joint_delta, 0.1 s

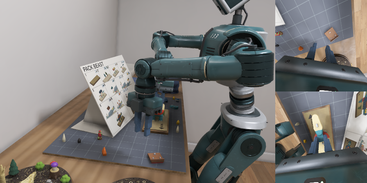R joints 90 -6 -100 95 -92 81 10, 326 115 103, 2 0 -100, 100 2 2, 17. L joints 105 86 -115 115 -93 81 -95, 358 411 110, 0 -1 -100, -83 56 0, 30. Torso joints 411. Base. Camera 284 1174 461, 12 -95 -28, -99 -15 7

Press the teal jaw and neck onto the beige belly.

R499500498500498499501483
